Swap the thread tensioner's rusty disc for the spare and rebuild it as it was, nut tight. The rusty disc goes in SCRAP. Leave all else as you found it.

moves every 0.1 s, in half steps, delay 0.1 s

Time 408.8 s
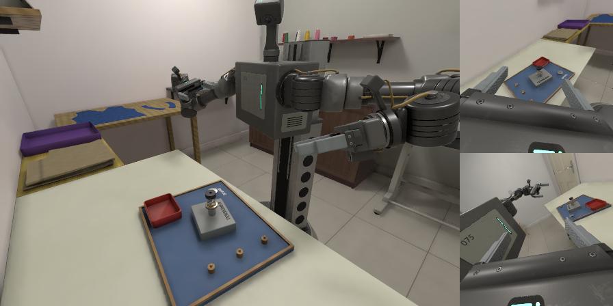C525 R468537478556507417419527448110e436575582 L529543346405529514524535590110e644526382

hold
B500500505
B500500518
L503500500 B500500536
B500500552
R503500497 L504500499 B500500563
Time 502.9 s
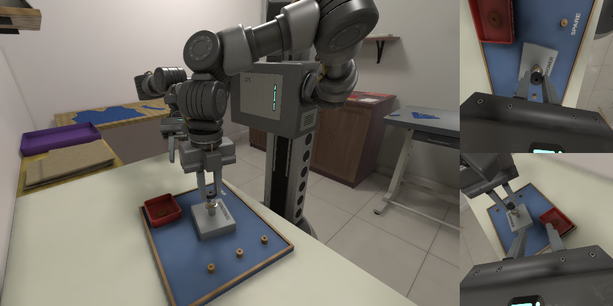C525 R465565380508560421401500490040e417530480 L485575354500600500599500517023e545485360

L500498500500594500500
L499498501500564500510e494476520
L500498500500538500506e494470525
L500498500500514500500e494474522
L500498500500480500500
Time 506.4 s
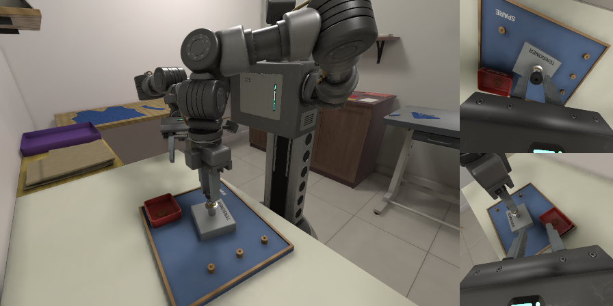C525 R465565380508560421401500490040e417530480 L485575354500600500571500429025e545491357

L501500501500472500500
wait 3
L501500501500500500490
hold
hold
L500500500500542500500
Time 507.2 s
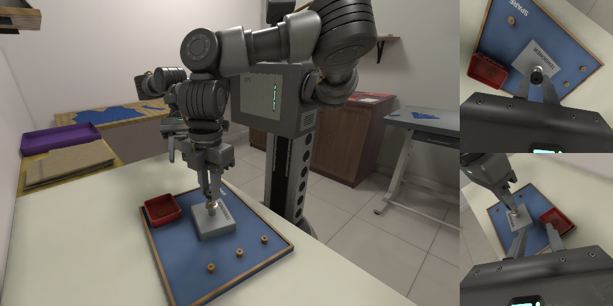C525 R465565380508560421401500490040e417530480 L485575353500600500579500439023e545492356

L500500500500582500500e500484508
L500500500500612500500
L501500501500620500500
L501500501500622500500e498478513
L501500501500624500500
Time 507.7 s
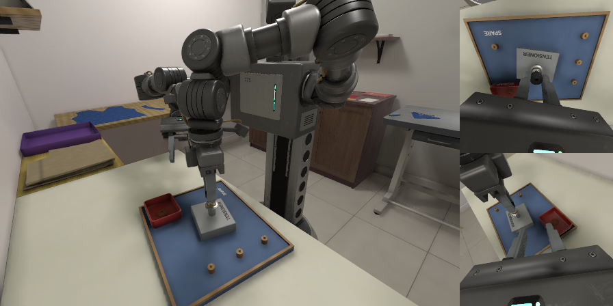C525 R465565380508560421401500490040e417530480 L485575354500600500505500400023e545488358

L500500500500622500500e498490507
L500500500500624500500
L500500500500624500500e500502500
L500500500500622500500
L500500500500622500500e500504497
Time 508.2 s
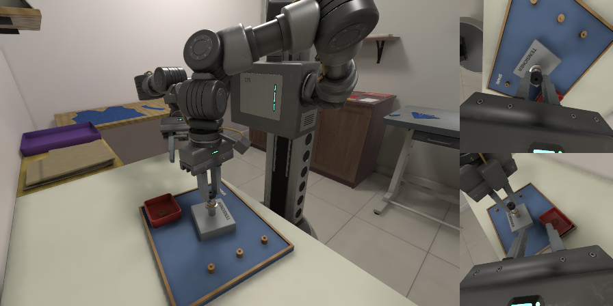C525 R465565380508560421401500490040e417530480 L485575354500600500417500445023e545486360

L500500500500624500500
L500500500500624500500e497504497
L500500500500624500500
L500500500499622499500e499504499
L500500500499622499500
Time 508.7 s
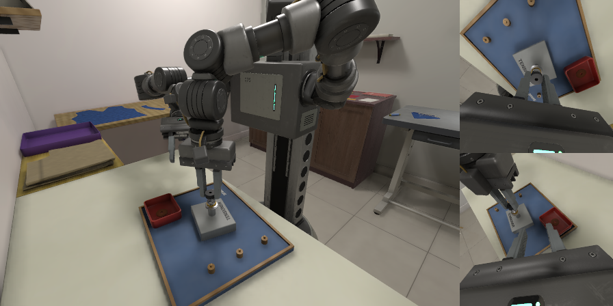C525 R465565380508560421401500490040e417530480 L485575354500600500411500545023e545486359

L500500500500624500500e499504499
L500500500500624500500
L500500500500624500500e497502500
L500500500500624500500
L500500500500622500500e499504499
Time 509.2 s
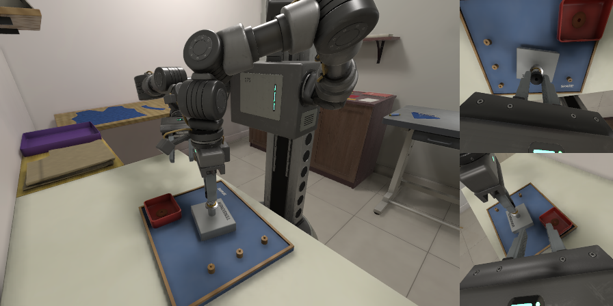C525 R465565380508560421401500490040e417530480 L486575354500600500494500600023e545486360

L499500501500622500500
L499500501500624500500e500504497
L499500501500624500500
L499500501500622500500e500504497
L499500501500622500500
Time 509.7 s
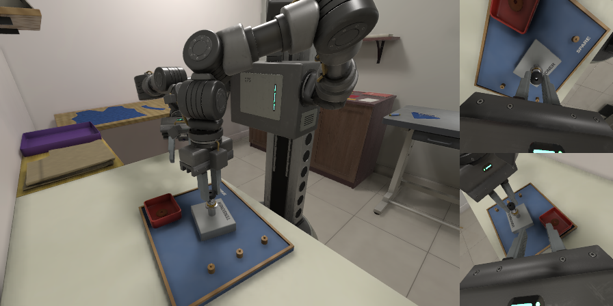C525 R465565380508560421401500490040e417530480 L485575353500600500583500555023e545486360

L499500501500622500500
L499500501500620500500
L499500501500596500500
L499500501500566500510e497478517
L499500501500536500507e494472522
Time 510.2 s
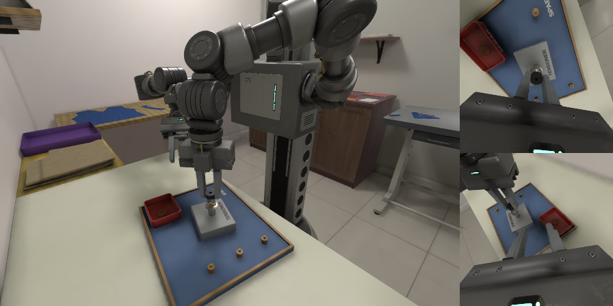C525 R465565380508560421401500490040e417530480 L485575353500600500596500473023e544482363

L499500501500514500500e494474522
L500500500500480500500
L503500500500448500500e506516486
L501500499500418500500
L501500499500398500500e510542466
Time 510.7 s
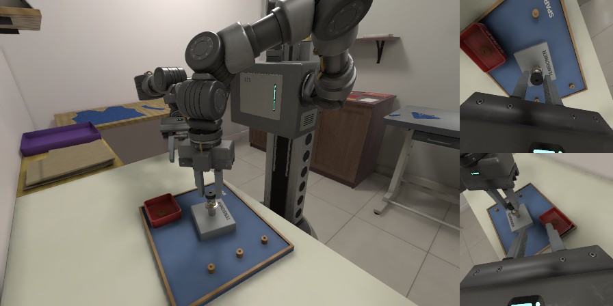C525 R465565380508560421401500490040e417530480 L485575354500600500600500495030e544482363

L500500500500388500500
L500500500500384500500
L500500500500384500500
L500498500500384500500e502512493
L500500500500386500500
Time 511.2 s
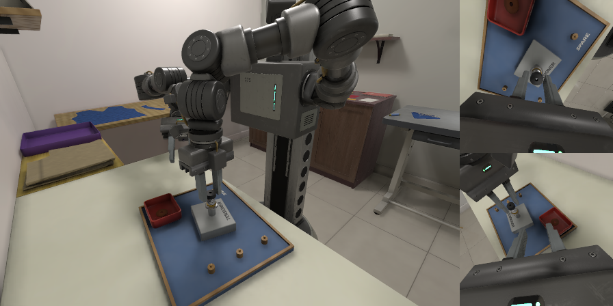C525 R465565380508560421401500490040e417530480 L485575353500600500560500580030e545489358

L499500501500386500500
L499500501500384500500e500504497
L500500500500386500500
L501498501499386499500e501498501
L501500501500384500500e500502500
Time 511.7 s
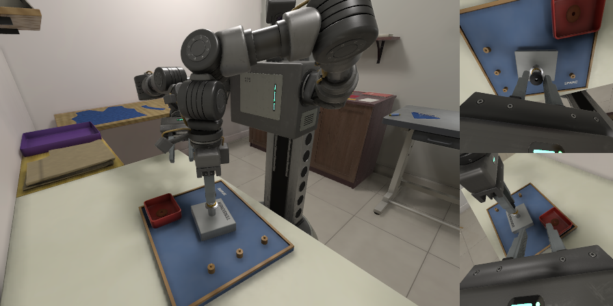C525 R465565380508560421401500490040e417530480 L485575354500600500468500595030e545491357

L500500500500386500500e500494503
L500500500500386500500
L500498500500384500500e499496501
L500500500500384500500
L500500500499386499500e498496504
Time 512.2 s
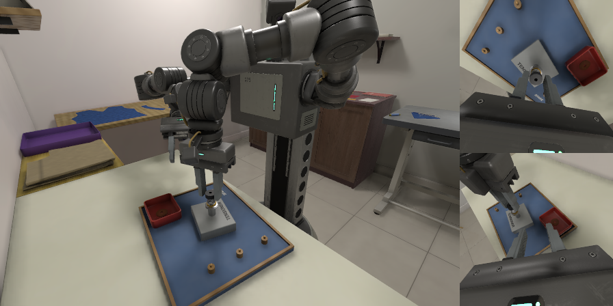C525 R465565380508560421401500490040e417530480 L485575354500600500401500516030e546490357

L501500501500388500500e499498501
L501500501500386500500e500496503
L500498500500386500500e500500500
L500500500500384500500
L500500500500384500500e499498501
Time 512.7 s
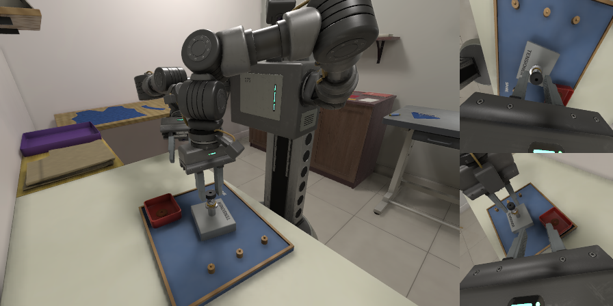C525 R465565380508560421401500490040e417530480 L485575354500600500424500435030e545491357

L500502500500386500500
L500498500500384500500e498492504
L500498500500386500500e499498501
L501500501500388500500e499498501
L499500501500402500500e500498503
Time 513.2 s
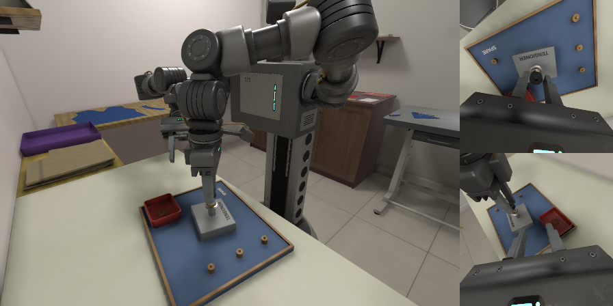C525 R465565380508560421401500490040e417530480 L485575354500600500511500401030e545490357

L500500500500418500487
L500498500500448500500
L500500500500474500500
hold
hold
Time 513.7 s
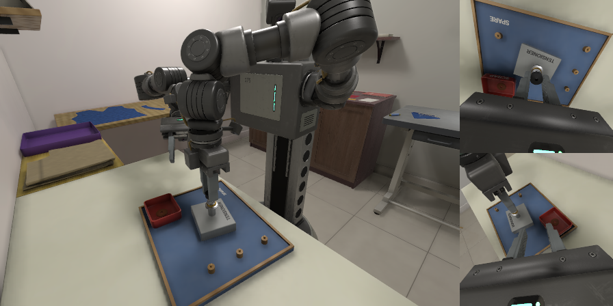C525 R465565380508560421401500490040e417530480 L485575353500600500550500413023e545491357

hold
L501500501500500500490
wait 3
L500500500500538500500e500488506
L500502500500576500500
L500502500500604500500
L500504500500612500500e498480513
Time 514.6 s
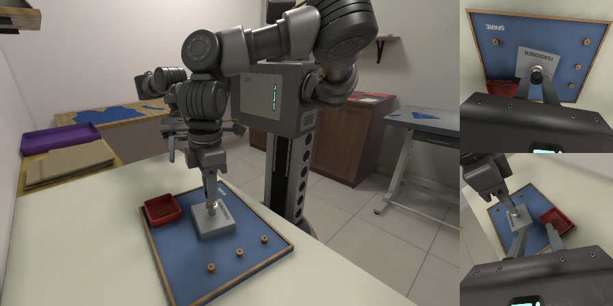C525 R465565380508560421401500490040e417530480 L485575354500600500520500402023e545489358

L500504500500614500500e498488507
L500504500500614500500
L500504500500614500500e500500500
L500504500500616500500e499504499
L500504500500614500500
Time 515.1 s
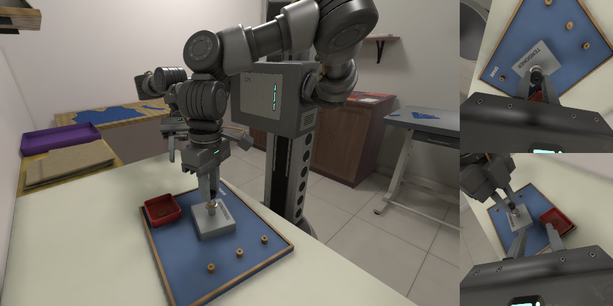C525 R465565380508560421401500490040e417530480 L485575354500600500424500435023e545486359

L500504500500616500500e500506497
L500504500500614500500
L500504500500616500500e497506497
L499504499500614500500
L499504499500616500500e497508497
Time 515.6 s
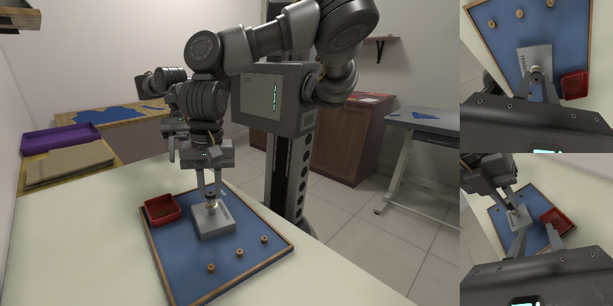C525 R465565380508560421401500490040e417530480 L485575354500600500401500517023e545486359

L499504499500616500500
L499504499500610500500e499502499
L499500499500492500500e500500500
L500500500
R500502500
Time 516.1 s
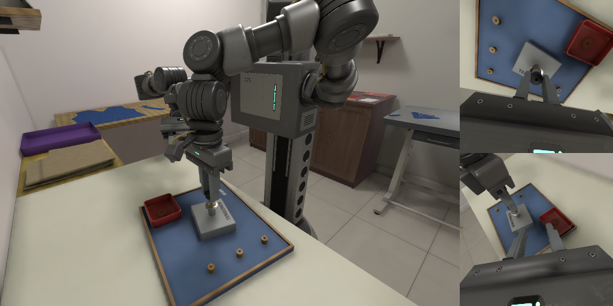C525 R465565380508560421401500490040e417530480 L485575354500600500423500563023e545487359

hold
hold
L500500500500504500500
L500500500500508500500
L500500500500508500500
hold
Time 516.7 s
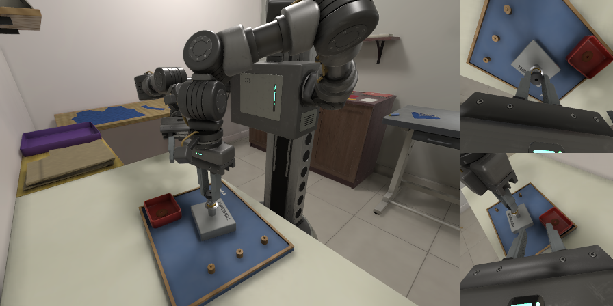C525 R465565380508560421401500490040e417530480 L485575354500600500421500561023e545487359

hold
hold
L500500500500502500500
L500500500500502500527
hold
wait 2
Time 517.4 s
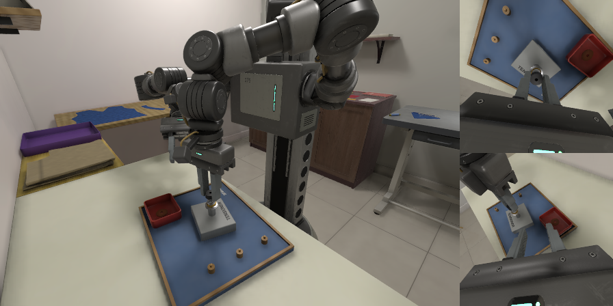C525 R465565380508560421401500490040e417530480 L485575354500600500421500562038e545487359

hold
hold
L500492500
L500476500
L501458501497500506500
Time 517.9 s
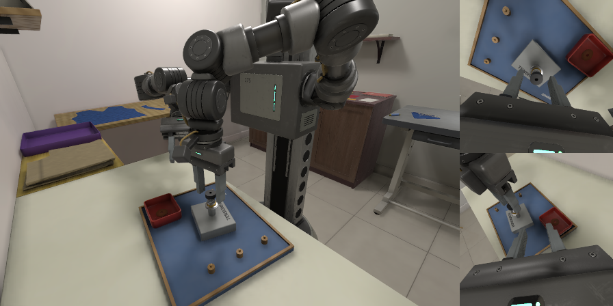C525 R465565380508560421401500490040e417530480 L485574353500600500421500562050e545486360

L501444504488500514500
L504444504481500523500
L505454506475500529500
L507468504475500532500
L507474504475500532500
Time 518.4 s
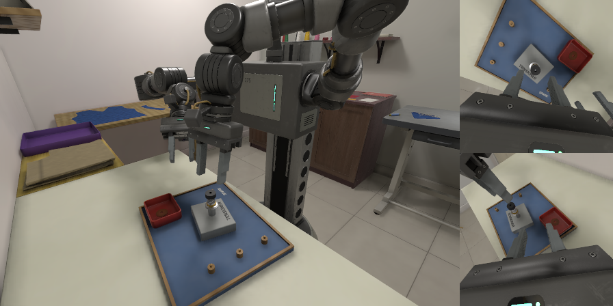C525 R465565380508560421401500490040e417531480 L486562354481597485422495562050e559479359

L504474504475500532500
L505472506474500530500e547484500
L505474506476500528500
L504478504482500522500
L504488502488500514500
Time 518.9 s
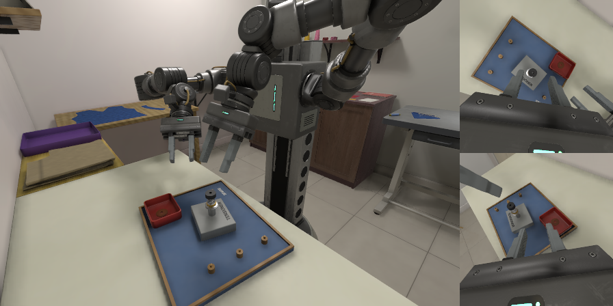C525 R465565380508560421401500490040e417531480 L488556356459585466424488564050e570476358

hold
L500498500
L499498501500500500500
hold
hold
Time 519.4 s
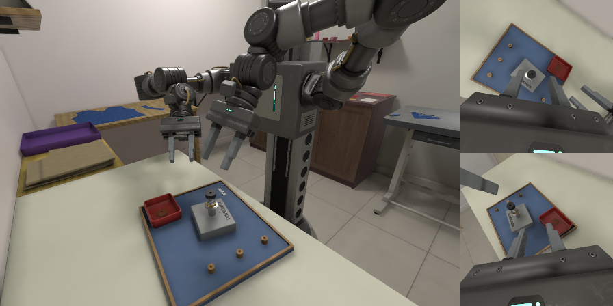C525 R465565380508560421401500490040e417531480 L488555356456583464424488564050e570476358

hold
hold
hold
hold
hold
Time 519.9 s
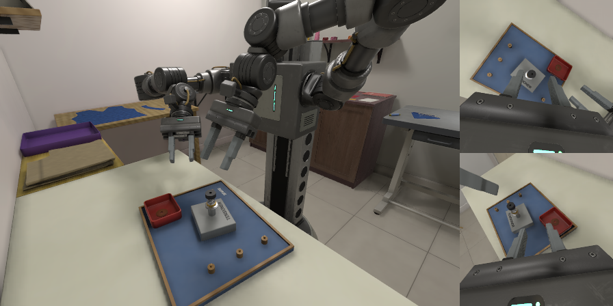C525 R465565380508560421401500490040e417531480 L488555356456583464424488564050e570476358

hold
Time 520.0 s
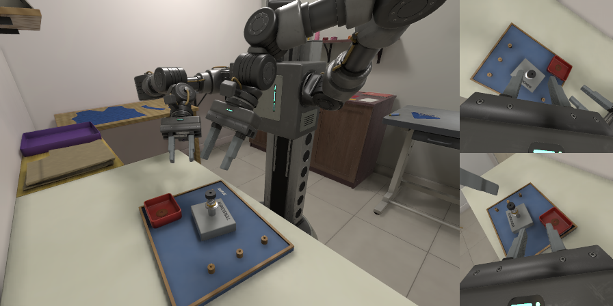C525 R465565380508560421401500490040e417531480 L488555356456583464424488564050e570476358

hold
L500500500
done
